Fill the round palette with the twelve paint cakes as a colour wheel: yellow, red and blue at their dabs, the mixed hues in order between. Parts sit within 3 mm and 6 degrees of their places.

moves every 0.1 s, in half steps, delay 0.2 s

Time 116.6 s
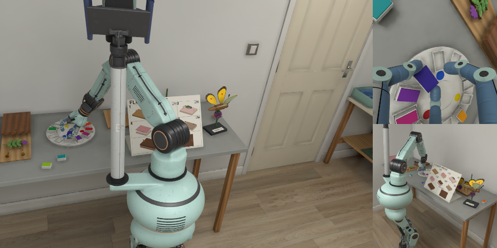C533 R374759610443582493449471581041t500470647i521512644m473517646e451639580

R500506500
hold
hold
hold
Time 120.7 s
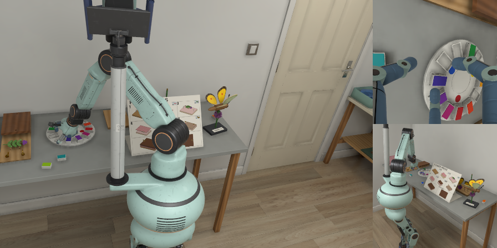C533 R371755595451581532513471595061t500461647i532519646m467519647e444630560

R497514440502556502500
R497518440502552500500
R498524446502546500500
R499528460500534500500
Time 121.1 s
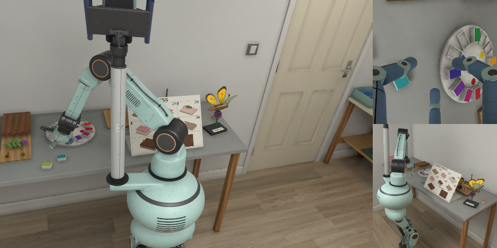C533 R371757583467580549549470582061t500461647i533519646m467519647e435633545

R500528476500518500500
R501518490500508500500
R500506496
hold
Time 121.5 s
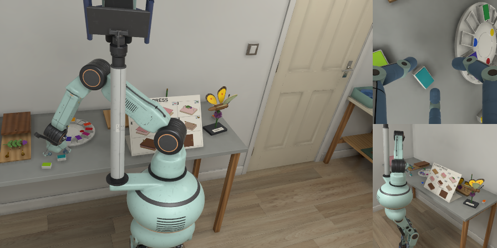C533 R371762576477580556565470570061t500461647i533519646m467519647e430638540

hold
R504506506t500498499i503502500m498501500
R509514513
R515522519500498500500t500498500
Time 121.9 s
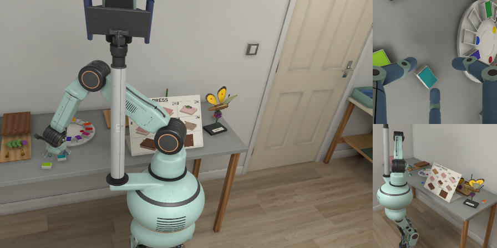C533 R371763575478580556566470569061t500461647i533519646m467519647e430638540

R518528521
R513530515
R504524504
R500512500
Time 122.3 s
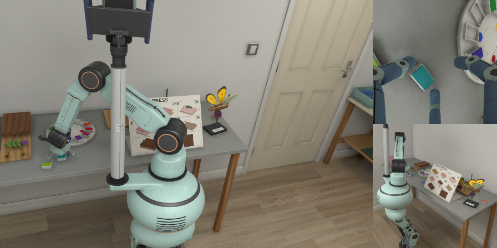C533 R374768579478580556565470570066t500459647i535520646m465520646e429641543

hold
hold
Rt500506500i495497500m505497500
Rt500512500i490494500m510494500
Rt500505500i496498500m504498500
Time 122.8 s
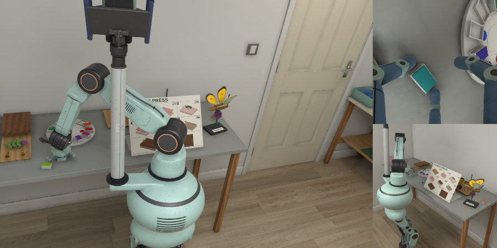C533 R374771580478580556565470570066t500459647i535520646m465520646e428643544

Rt500504499i495497499m506497499
Rt500505498i493496498m507496498
hold
hold
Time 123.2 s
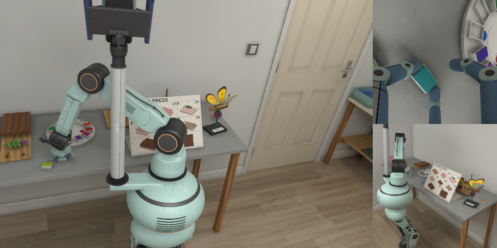C533 R374771580478580556565470570051t500467647i529517646m471517646e428643544

R500496500t500505499i498499500m504495499
R500488502
R498474506
R491464515500498500500m504494498
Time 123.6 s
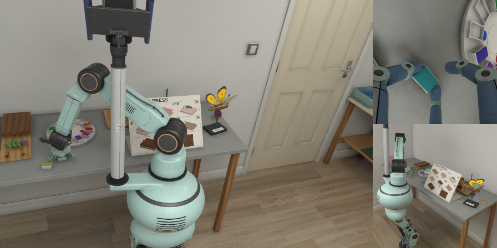C533 R374770580478580556565470570042t500469646i522513644m475517646e428643543

R475456542500492500500
R461456569500486500500
R449464590500482500500
R442472602500478500500
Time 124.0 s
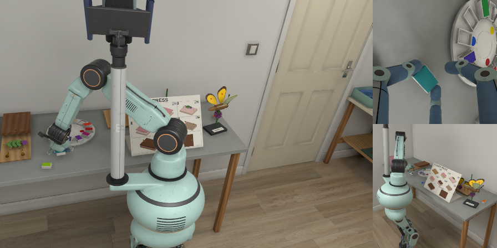C533 R372763584476580555563470571042t500469646i522513645m474517646e431638546

R440482606500478500500
R442490604500478502500
R449500590502482502500
R458510571502486502500
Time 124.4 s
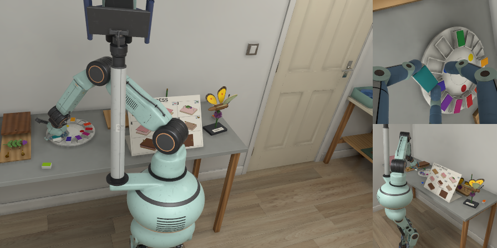C533 R358757607468580550550470581042t500469646i522513645m474517646e434643560

R473522544500490500500
R486526523
R495522508m503493498
R498514502
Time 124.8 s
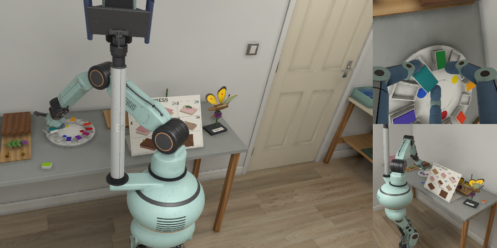C533 R351759620463580547543470585042t500469646i522513645m474517646e433650565

hold
R500502500
hold
hold
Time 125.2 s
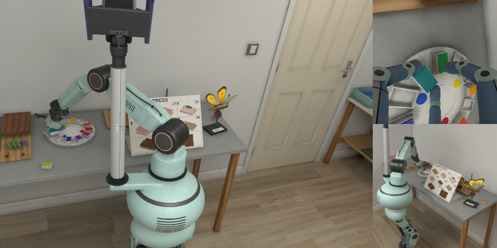C533 R350762621463580547543470585043t500469646i522513645m473516646e432653566

R498508504498498498500
R496516506496496494500
R496518504496498494500
R498514500
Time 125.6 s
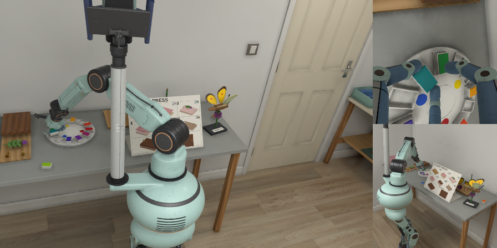C533 R350764622464581546542470586043t500469646i522513645m473516646e431654566

R500510500
R500506502
R500504500
R502504498
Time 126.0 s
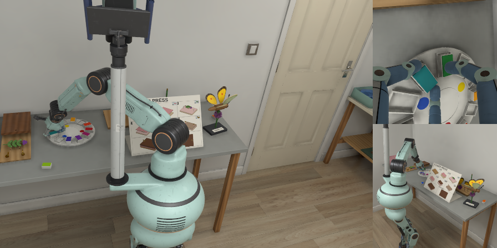C533 R349767622465582545540470586043t500469646i522513645m473516646e430657567

hold
R500502500
hold
hold
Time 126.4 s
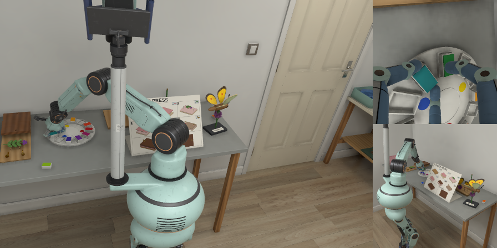C533 R350767622465582545541470586043t500469646i522513645m473516646e430657567

hold
Rt500502499m502497499
R500498500t500499500m501500500
R500496500t500498500i502501500m498501500
R500494500t500496500i504502500m496502500
R500488500t500494500i508505501m494503500
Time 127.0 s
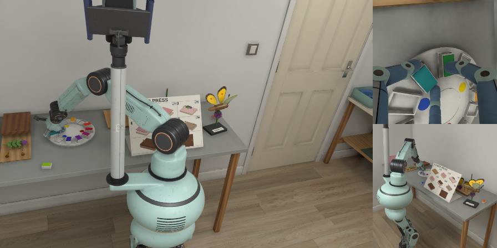C533 R350767622465582545541470586044t500468646i522513645m473516646e430657567

R500478500502500502500i508505501
R500452500504500502500t500498500i507504501m497501500
R502422500506500502500i504502501
R508392501510496505500
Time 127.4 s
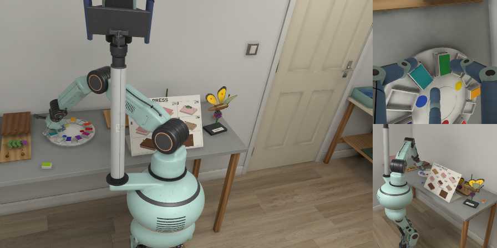C533 R350763622464582546541470586057t500462646i529517646m468519646e431655567

R516374503511492509500
R529372510511482511500i501501500
R545374519511472513500
R562386529509462513500
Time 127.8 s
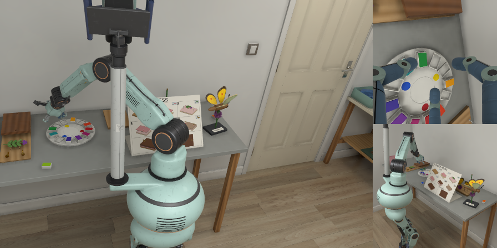C533 R353735623456575549536465586060t500462646i532519646m467519646e442634563

R578398534505454510500
R595410541502450506500
R607424546500450502500
R615442549498452494500
